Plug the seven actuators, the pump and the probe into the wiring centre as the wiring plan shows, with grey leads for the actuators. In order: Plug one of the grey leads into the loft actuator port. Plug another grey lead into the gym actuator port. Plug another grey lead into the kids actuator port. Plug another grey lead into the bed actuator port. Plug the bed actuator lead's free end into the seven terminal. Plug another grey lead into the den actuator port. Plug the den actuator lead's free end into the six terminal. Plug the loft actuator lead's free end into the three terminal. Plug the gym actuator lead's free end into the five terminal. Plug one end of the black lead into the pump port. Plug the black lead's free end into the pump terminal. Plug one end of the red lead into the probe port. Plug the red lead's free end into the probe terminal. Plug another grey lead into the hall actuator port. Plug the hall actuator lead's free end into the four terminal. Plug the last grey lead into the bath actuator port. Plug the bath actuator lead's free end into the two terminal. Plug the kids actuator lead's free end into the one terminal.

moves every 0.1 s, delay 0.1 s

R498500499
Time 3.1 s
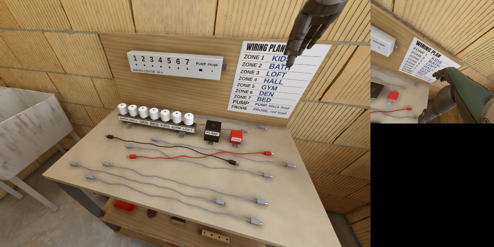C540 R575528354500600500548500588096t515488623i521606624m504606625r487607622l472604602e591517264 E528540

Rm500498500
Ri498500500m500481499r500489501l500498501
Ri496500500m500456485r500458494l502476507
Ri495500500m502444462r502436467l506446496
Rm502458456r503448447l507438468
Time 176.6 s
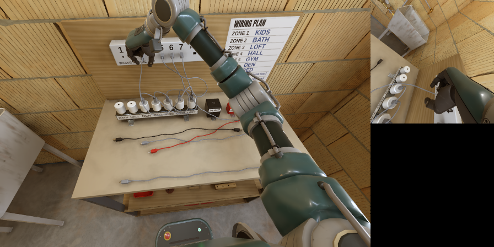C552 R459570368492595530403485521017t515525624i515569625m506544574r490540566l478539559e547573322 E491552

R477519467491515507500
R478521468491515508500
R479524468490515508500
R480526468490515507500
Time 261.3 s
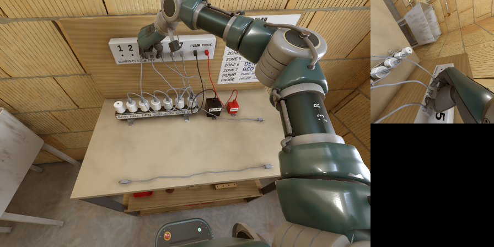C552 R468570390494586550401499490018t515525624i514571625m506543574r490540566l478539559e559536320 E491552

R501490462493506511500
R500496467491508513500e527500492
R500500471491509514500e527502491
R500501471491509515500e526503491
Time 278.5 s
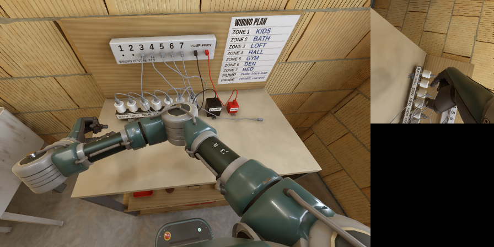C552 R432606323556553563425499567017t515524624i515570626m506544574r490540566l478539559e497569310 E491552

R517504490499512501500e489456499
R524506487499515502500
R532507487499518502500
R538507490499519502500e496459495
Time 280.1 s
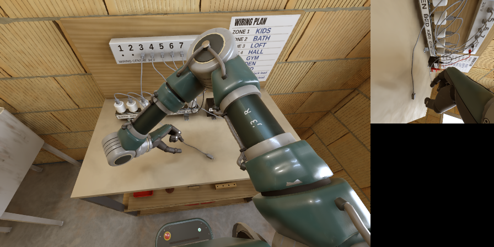C552 R501619317576564484522498597017t515524624i515570626m506544574r490540566l478539559e521539321 E491552

R549507502500519502500e537490505
R548508501500519502500
R544514501499517502500
R534525500499513501500
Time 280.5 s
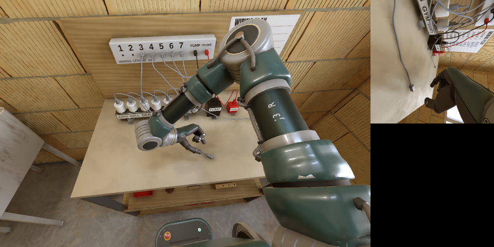C552 R523625317565566463550500587017t515524624i515570626m506544574r490540566l478539559e538538323 E491552

R521531500500509500500
R508531499
R501525499e502523503
R499514499
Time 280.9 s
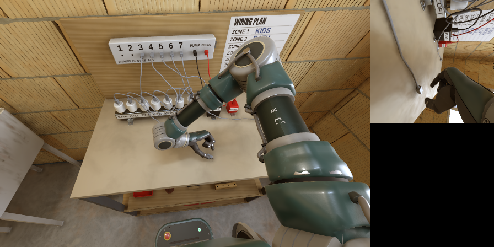C552 R527637317563566459554500584017t515524624i515570626m506544574r490540566l478539559e542548324 E491552

hold
hold
hold
hold
hold
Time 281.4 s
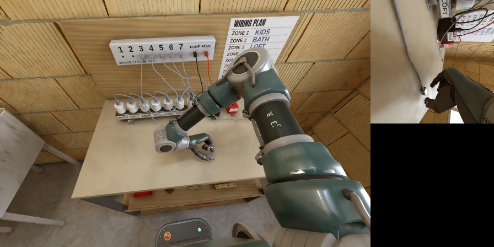C552 R527639317563566459554500584017t515524624i515570626m506544574r490540566l478539559e542550324 E491552

R498499499
hold
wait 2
R499506498t500504500i500495500
R499512498t500505500
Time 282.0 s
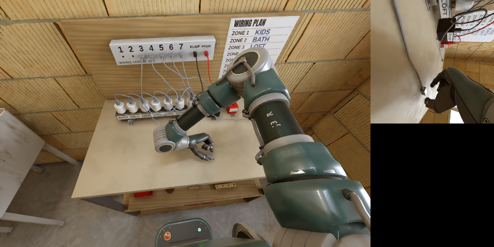C552 R527639317563566459554500584017t515525624i515570626m506544574r490540566l478539559e541551324 E491552

R499513498t500505500i500494500
R499509499t500504500i500494500
Rt500504500i500494500
Rt500504500i501494500
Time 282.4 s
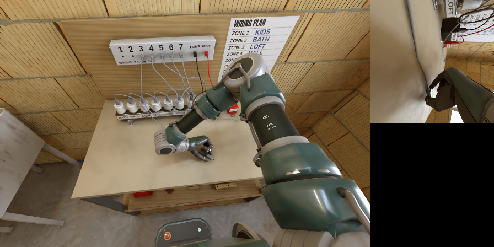C552 R527643317563566459554500584008t515530624i515563626m506544574r490540566l478539559e540554324 E491552

Rt500504500i501493500
Rt500504500i501493500
Rt500502499i501495498
Rt501509497i502490496m500500498r500501499l501501499
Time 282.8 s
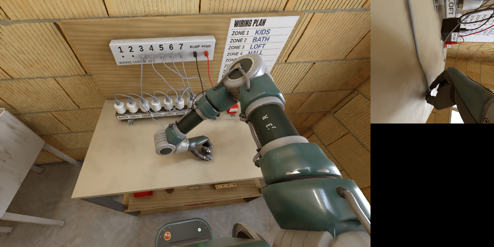C552 R526643317563566459554500584003t515533625i516559627m506544574r490540566l478539559e540554325 E491552

R500498498t502516494i503484493m500500497r500500497l501501497
R500487499t501512496i502489496m500500497
R499473499500499500500t501509498i501491497m500500497r500500497
R495460501500497500500t501506499i501493498m500500497r500500497l500500498
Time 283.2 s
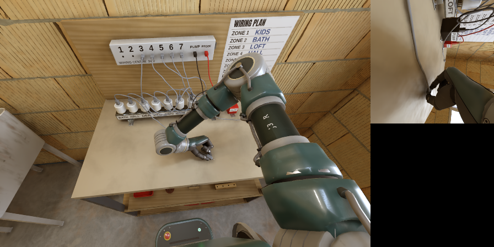C552 R527640317563566459554500584002t515534624i516558626m506544571r491540563l479540557e542550324 E491552

R491453502499494500500m500500497l500500498e502465496
R484458506498489499500t501507498m500500497r500500497l500500498
R477467509498484498500i501493498m500500497l500501498
R473474511498482498500m500500497r499501498
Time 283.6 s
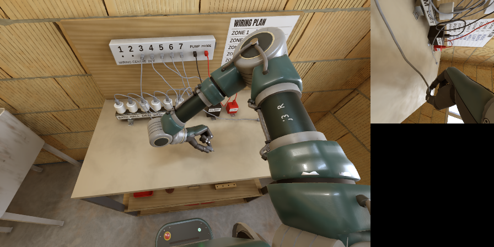C552 R521621320569565468540501591003t515533624i516558626m506544567r491540560l479540554e540537323 E491552

R473477510498481498500
R474478510498481499500t501506498r499501499
R475478510498481499500r500502499
R475479511497481498500
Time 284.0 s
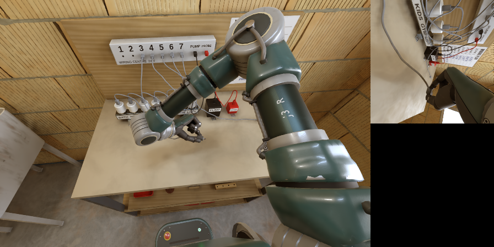C552 R512612325576563484518503598003t515533624i516558626m506544565r490541558l478541553e534529321 E491552

R475480512497481498500
R475479513498482499500e493481493
R476479513498482499500e495480492
R476479513498481499500
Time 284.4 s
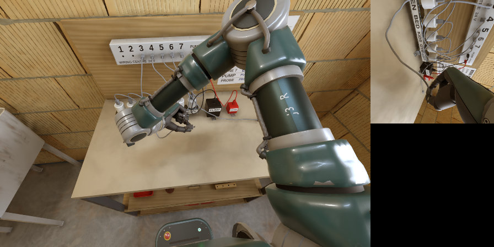C552 R502604331579561503491507599003t515533624i516558626m506544565r490542558l478541553e531522317 E491552

R476480513498481499500
R477479514498481499500i500494498
R478479515498481499500t501508498i501492497l500500499
R478479516498481499500t501510498i501491497m500501499r500500499l500501499
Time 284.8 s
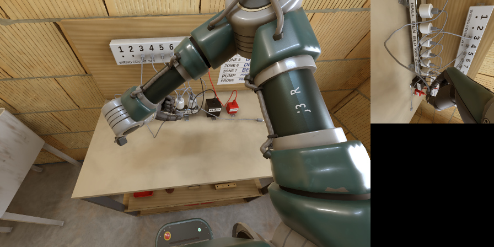C552 R491594339576559525461511591003t515533624i516558626m506544565r490542558l478541553e532516315 E491552

R478480516498481499500t502511497i502490496m500501498l500501498
R478480516498481499500t502513496i502488496r500501498e509489495
R478480516498481499500t502514495i502487495e510489495
R478480516498481499500i502486495m500500499
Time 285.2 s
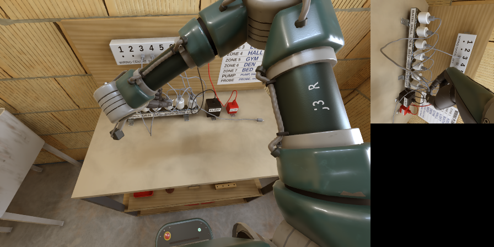C552 R481586347568559543438515577002t516534624i516558626m506545564r490543556l478542551e535511313 E491552

R479480516497482499500
R479480517497481499500
R479480517498481499500
R479480517498481499500
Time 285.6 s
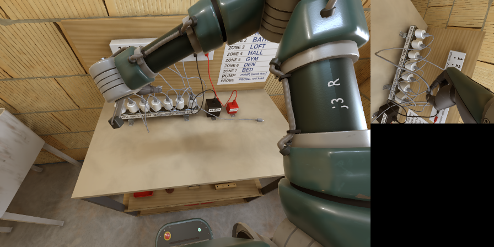C552 R473578354557560556422519559002t516534624i516558626m506545563r490543556l478542551e540510312 E491552

R478480516498481499500e510498499
R478482517498481499500
R478482517498481499500
R478484517497481499500
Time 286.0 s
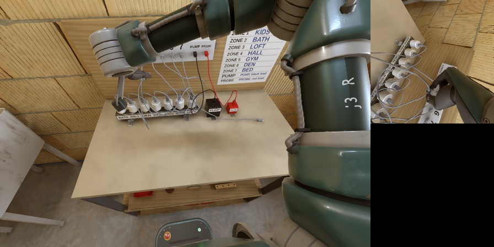C552 R464571362541561568409522536002t516534624i516558626m506545563r490543556l478542551e544510312 E491552

R477484518498481499500
R476487518498481499500
R475489518498481499500
R474494521498481499500
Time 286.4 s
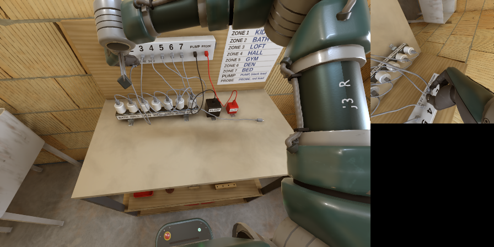C552 R454564370523563574403524509002t516534624i516558626m506545563r490543556l478542551e543514314 E491552

R476498526498483499500e485520510
R483504530499488499500e484522510
R490508531500493499500e485522509
R496510528e488521507
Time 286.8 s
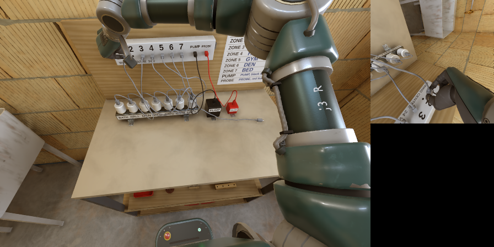C552 R445565384508564576404526488002t516534624i516558626m506545563r490543556l478542551e537522318 E491552

R499509523e488518506
R500506513t500511497i502488496e493511503
Rt500507498i501492497
Rt500505499i501494498r500500501
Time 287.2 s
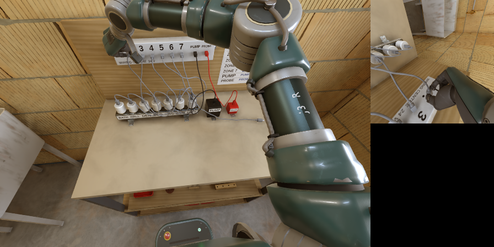C552 R445568391508564576404526488003t515534624i516558626m506545563r490543556l478542551e534526319 E491552

Rm500500501r500499501l501500501
hold
R499500499t501507498m500499502r500499501l501499501
hold
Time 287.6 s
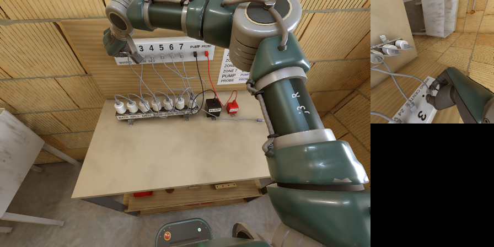C552 R445568391508564576404526488004t515533624i516558626m506545564r490542557l479542552e534526319 E491552

hold
hold
R500506500499501500500
R502512501498502500500
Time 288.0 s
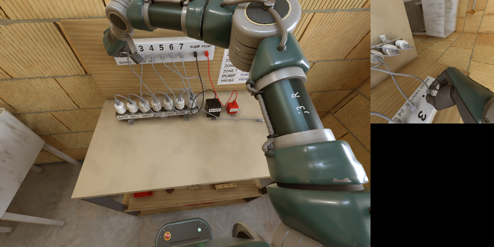C552 R445568391508564576404526488003t515533624i516558626m507544565r490542558l479541552e534527319 E491552

R502516502497503500500
R502513503498503500500
R501508503
R500502504
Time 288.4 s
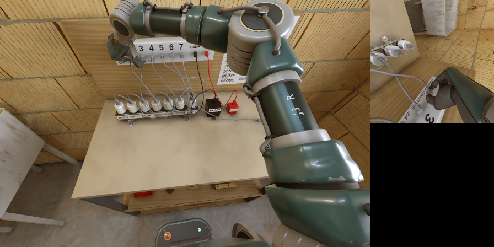C552 R446574393511567574404526491003t515533624i516558626m507544565r490542558l479541552e533530320 E491552

R499499504
R498500505
R499500505
R500500505
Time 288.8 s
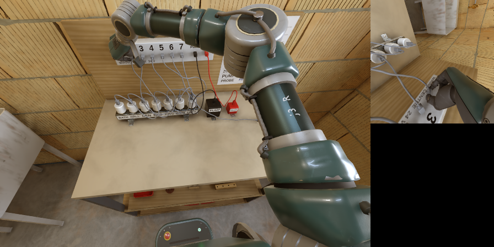C552 R446574395511567574404526491003t516534624i516558626m507544565r490542558l479541552e532531321 E491552

R500500504500500500500i501493498
Rt500508498i501491498m500501499
Rt500510497i502490497r499501499l500501499
Rt500511497i502488496m500501498
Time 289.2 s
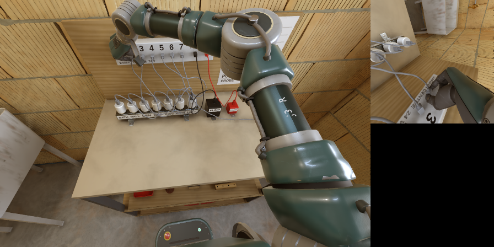C552 R445574396511567573404526490003t517534624i516558626m507545564r490542557l479541552e531532321 E491552

R501499502t500515495i503485494m500500499
R501499504t501523491i504477490
R502500507t501526489i504475488
R502500510t501526489i504475488r500500499
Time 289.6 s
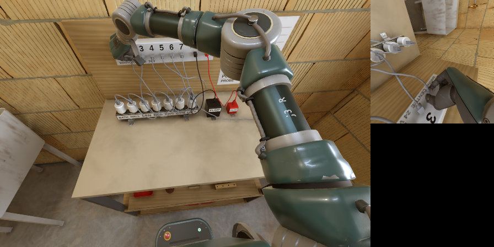C552 R445574397510567573404526490002t517534624i516557625m507545563r490543557l478542551e531533321 E491552

R503500511
R503500508i505474488
hold
hold
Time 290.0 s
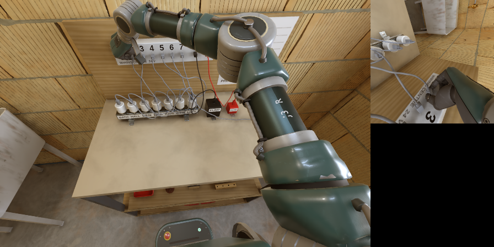C552 R446574399510567573404526490001t517535624i517557625m507545563r490543556l478542551e530534322 E491552

R501500503t500513496i502486495
R499500500t500501500i501500500
Rt500499500i500501500
Rt500499500i500502500
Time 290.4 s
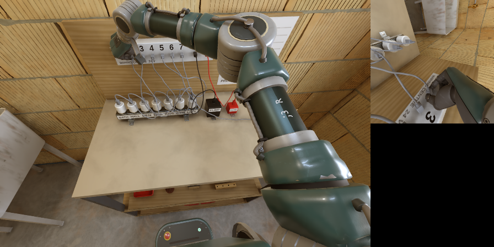C552 R445574398511567573404526490003t517533624i517558626m507545563r490543556l478542551e530533322 E491552

Rt500498500i500501500
Rt500497500i500502500
Rt499495500i499506500m500498503r500499502l500498502
Rt498497500i498505499m500498504r500498506l501497503
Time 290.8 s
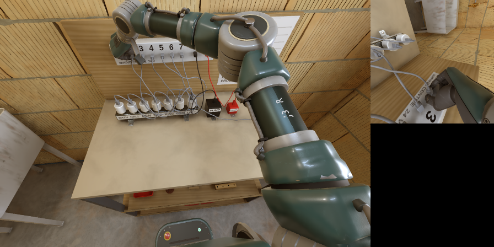C552 R446574398511567574404526491007t517531624i517561626m507545563r490543556l478542551e530533321 E491552

Rm500499508r500499505l501498505
Ri499501500
R499499497r500500502l500500503
Ri500499500m500500502r500500502
